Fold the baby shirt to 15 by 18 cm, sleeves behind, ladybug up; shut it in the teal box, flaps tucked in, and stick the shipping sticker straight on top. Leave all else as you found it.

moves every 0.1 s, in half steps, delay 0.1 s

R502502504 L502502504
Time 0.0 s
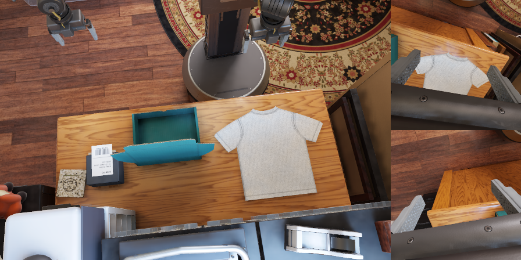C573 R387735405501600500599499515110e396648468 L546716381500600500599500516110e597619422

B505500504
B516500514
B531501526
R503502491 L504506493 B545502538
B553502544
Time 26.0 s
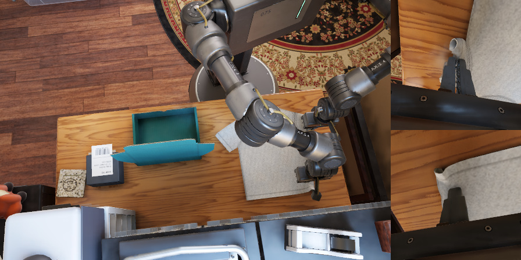C573 R591784282508599490401507490000e531688312 L598778330499600498400499490004e640671361

R485458502503500494500 L467480500
R483458503504500493511 L465480500497500500500
R485464505504500493500 L462482500496500502500
R490470505503500494511 L459488500
R493478504503500494500 L458492499
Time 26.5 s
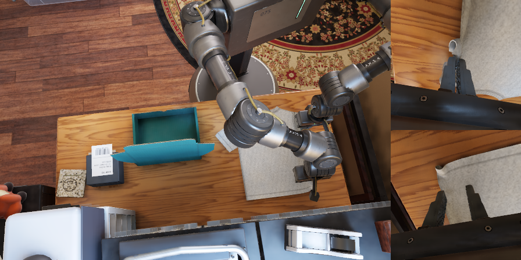C573 R588774281514599493401513490033e523681309 L590773329499600496400498490004e635668361

R496484504503500494500 L458496499499500501500
L455498499496500502500
R499500504501500499500 L455500499
L458504499
R499502504 L458508499499500501500
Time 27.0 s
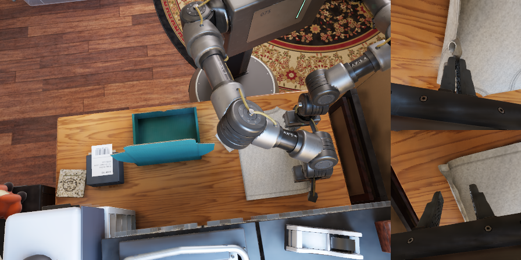C573 R588770281518598494402517490044e519680308 L579772328498600494400497491004e626669359

L459512500
L462514500496500502500
L475510501
L489504503
hold
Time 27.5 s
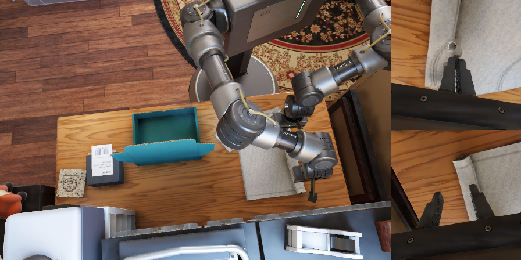C573 R588770281518598495402517490044e519680308 L569774327497600492400496491004e618672357

hold
hold
hold
R500500503
hold
hold
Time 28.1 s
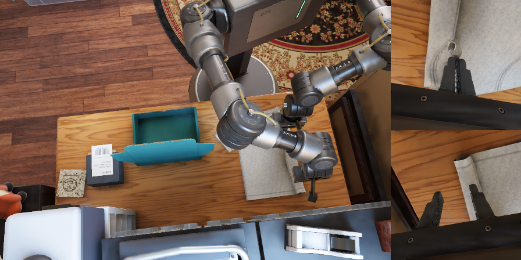C573 R588770281518598495402517490044e519680308 L569774327497600492401496491004e618672357

hold
L490508505e490510496
L483514506499498499500
L478518506
L480518506497500500500
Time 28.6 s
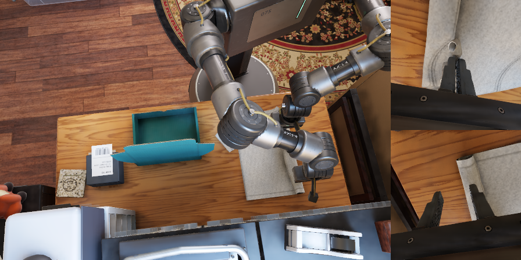C573 R588770281518598494402517490044e519680308 L567775327497600492401496490004e616672357

L485518505496500499500
L490516505496500499500
L490516505
L490518505
L492518506
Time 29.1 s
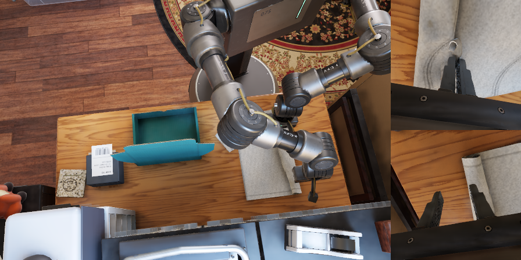C573 R588770281518598494402517490044e519680308 L563780328498599489401497490004e612675356

L493516504e504532493
L496516504e510536493
L499516504e510536493
L500510503
hold
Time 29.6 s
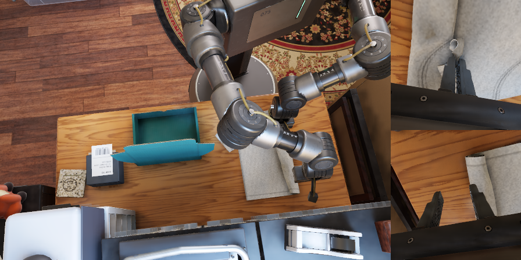C573 R588770281518598494402517490044e519680309 L562784328498599489401497490004e611681355

hold
hold
L504502504
L509502503
L511502502
L510502504
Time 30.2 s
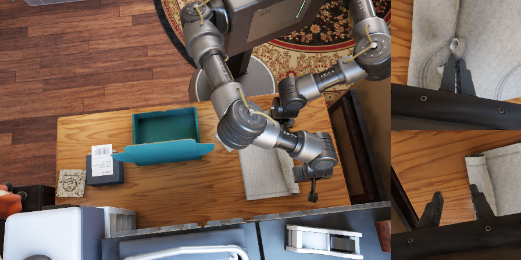C573 R588770281518598494402517490044e519680308 L562784328498599489401497490004e612682354

L510502504
L509504503
L506502503
hold
hold
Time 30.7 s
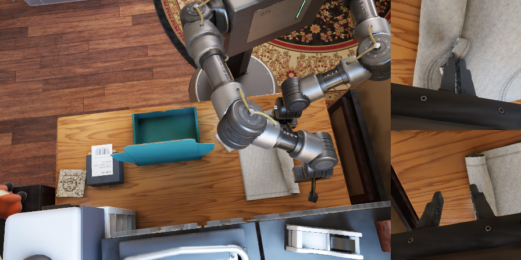C573 R588770281518598495402517490044e519680308 L565785328498599489401497491004e614682354

hold
L494502503
L486500503
L483500503
L486500503500500500507
L492500503
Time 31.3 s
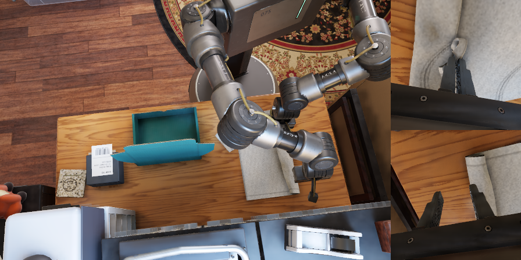C573 R588770281518598495402517490044e519680308 L563785328498599489401497490004e613682354

L494498503500500503518
L496498502499500504500
L497498503499500504513
L497498503
L497496503500500503500
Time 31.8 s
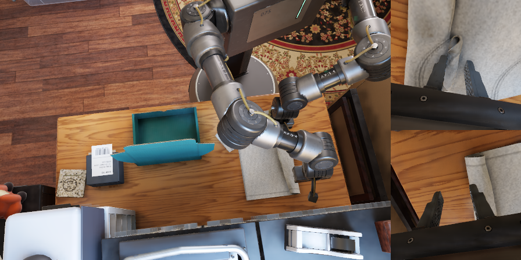C573 R588770281518598495402517490044e519680308 L561784327495599489401494490034e613682354

L499488504
L500476506
L500464506
L499454504
L500452506
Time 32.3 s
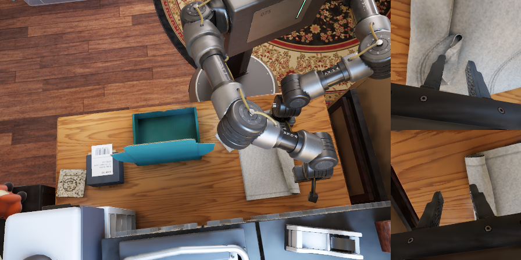C573 R588770281518598495402517490044e519680308 L561779328494599489401493491034e614679355

L500454506
R495498509500500503500 L504460507501500499500
R489492512500500506497 L509464508504500498500
R482484516502500507500 L516466509504500498500
R475476523500500508500 L523466513504500498500e522476509
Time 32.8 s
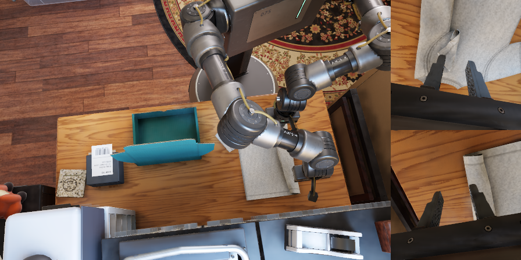C573 R587769282516598495402516490044e519679309 L561767328495599490401494491034e616671357

R468470528500500508500 L532468516
R461466532502500507500 L537468519503500497500
R457462534502500507500 L546470518504500498500
R455462537502500507497 L552470518504500498500
R452462540500500508500 L559470522504500498500
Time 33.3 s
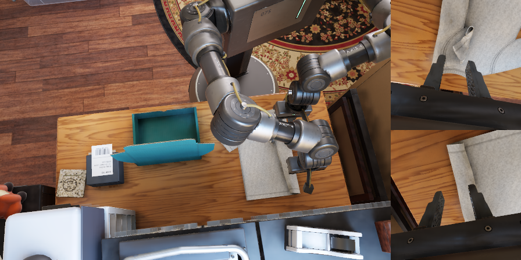C573 R578761288510599495401510490041e513671309 L570759332496600493401496490034e624663361

R450464541502500507500 L565472525506500497500
R450466541502500507500e480474506 L570472527
R449474540503500508500 L573474527503500497500
R450482538502500510500 L580476528506500497500
R452488537502500507497 L586478528506500497500e563484535
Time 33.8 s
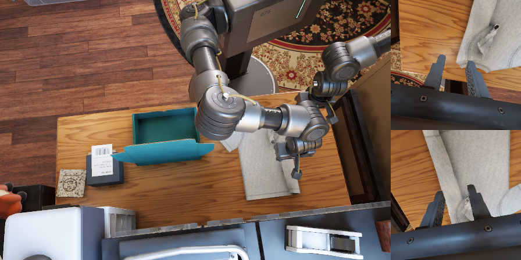C573 R565752298504600496401504490038e503662311 L587751337498600496401498490034e639656367

R454496534502500504500 L589478528504500498500
R454502534 L585478530503500497500
R515500498499500499500 L504504501500500500500
L510510501
hold
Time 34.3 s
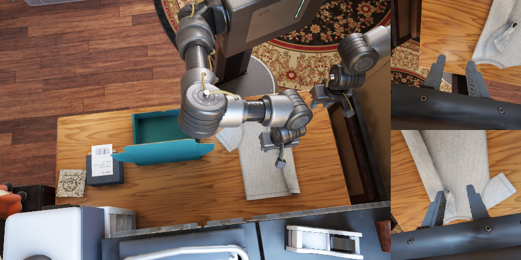C573 R556750303502600496400502491035e497661311 L597748341500600498400499491034e648653373

R502502504
hold
R499500507501498501503 L503504500
R485496522501496501500
R472490536501494501504
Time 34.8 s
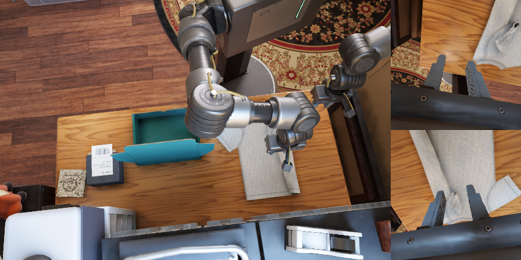C573 R559750302502600496401501490035e498661311 L598748341499600498400499490034e648653373

R466486545501494501500
R465486546501494501500
R465486544501494501500
R463486545503494503505e478490506
R466486545503492503500e479488508
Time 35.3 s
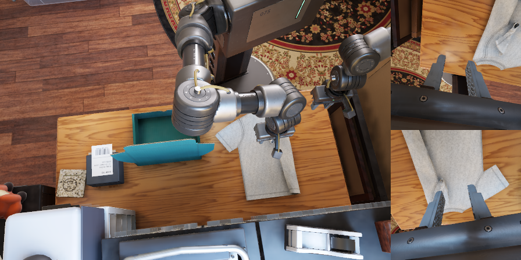C573 R550746312501600497401501485039e489658312 L598748341499600498400499491034e648653372

R465488546501492501500
R465486546501494501500
R465486546503494503504
R465484546503492503500
R466486545501492501500
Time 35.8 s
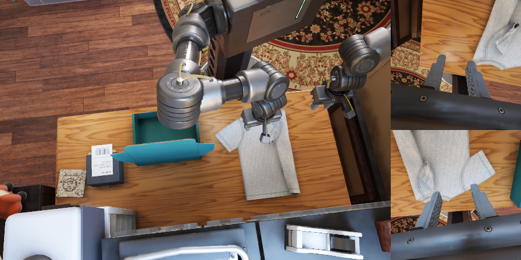C573 R540743323500600498402500478048e481654316 L598748341499600499400499491034e648653372

R465486546501494501500
R469488542501494501500
R483492527
R496498513501498501503
R503500506
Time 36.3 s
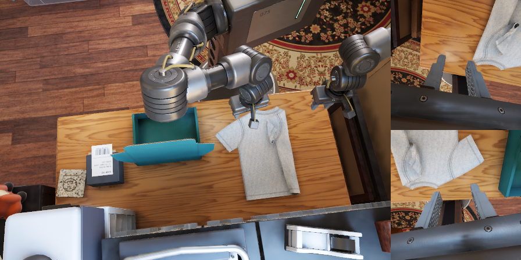C573 R531739333500600499404500473048e474651319 L598748341499600499400499491034e648653373

hold
hold
R504502504500500500503
hold
hold
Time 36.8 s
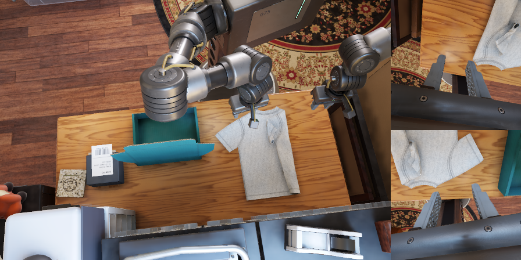C573 R531739333499600500404499473051e474651319 L598748341499600499400499491034e648653373

R502500504
hold
B500500498
B500500490
B500500476
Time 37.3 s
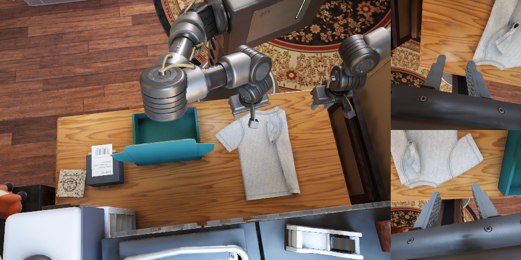C573 R531739333499600500404499473051e474651319 L598748341499600499400499491034e648653372

L496502502500502500500 B500500460
B500500446
B500500436
R497500506500502500500 B500500431
R500500506 B501500431
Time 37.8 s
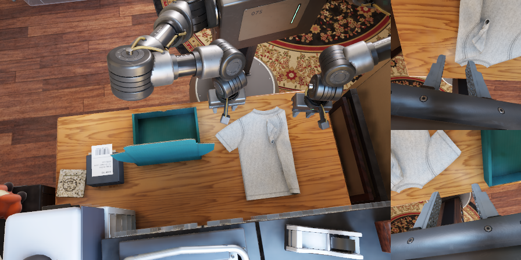C573 R511739338499600500400499491051e456651332 L578748333499600499401499510034e635654357

L502500504 B501500434
B501500440
B501500449
B501500464
R504500504 B500500479
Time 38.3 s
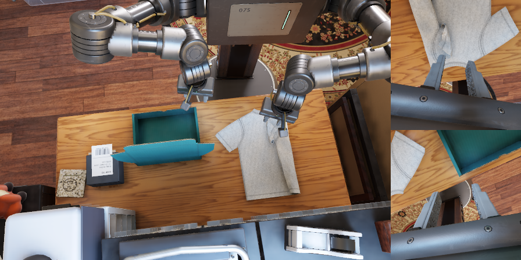C573 R490739348499600500401499514051e433651356 L554748328499600499405499532034e614653339

hold
R509500503500498500500 L506502503
hold
hold
hold
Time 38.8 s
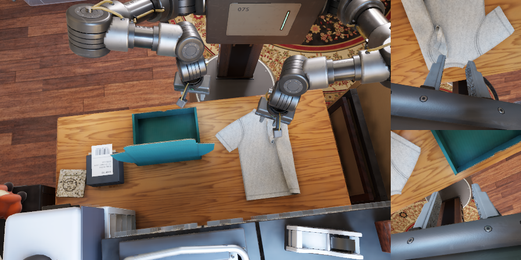C573 R489739349499600500401499516051e430651360 L552748328498600499406499534034e610653336

hold
hold
hold
R483500501500496500500e489504506
R465500500500492500500e475498521
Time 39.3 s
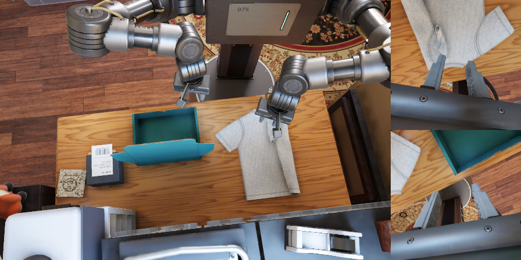C573 R488739349499600500401499515051e430651360 L552748328498600499406499534034e611653336

R456498500499490499500e468504525
R459496500499490499500
R460496499500490500500 L496504502500494500500
R460498499500490500500 L489508500500486500500
R460498499500490500500e477510519 L474514498500482500500
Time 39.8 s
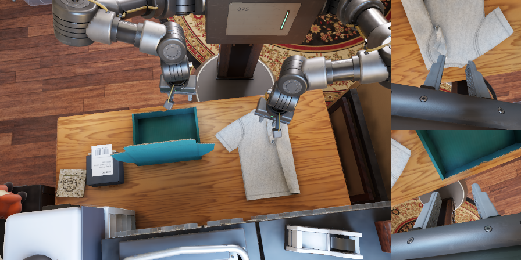C573 R477738348500600500400500506051e421651368 L552749328498600499405499531034e610654336

R458496499500490500500e484498523 L462518497500482500500
R458496499499490501500e484502520 L450524497501482499500
R459498500499490501500e481512512 L446528496501482499500
R460498499500490500500 L443532493500484500500
R460498499500490500500 L439536492499484501500
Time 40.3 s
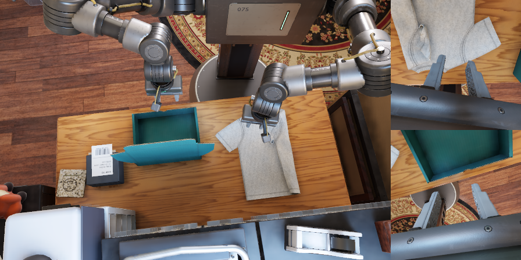C573 R466737347500600500400500497051e413652377 L540754326499600500401499515034e599659334

R460498499500492500500 L439538495500484500500
R462496500500492500500e490506510 L442540495500482500497
R476498502e500498503 L447540495500482500497
L455540496500482500500
R503500503 L466540498500482500500
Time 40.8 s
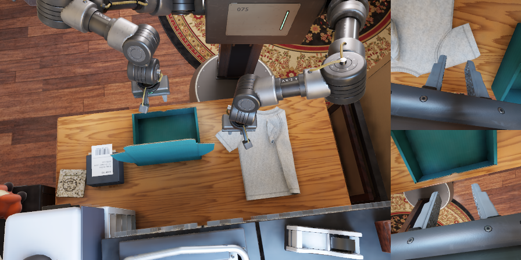C573 R457737346500600500400500491051e408654384 L525764323500600500400500500031e583668334

L476540499499484501500
L486544500
L492548500
L494552503499500499500
L496554504
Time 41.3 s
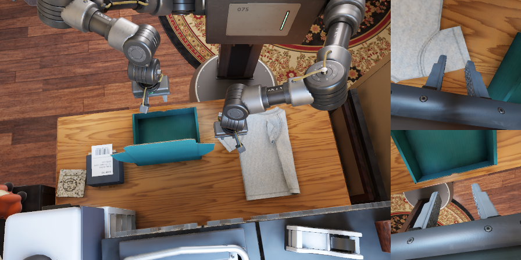C573 R457737346500600500400500491051e408654384 L520776322500600500400500491031e576678333

L497546503
L500538503
L500528503
L503520503
L502514504
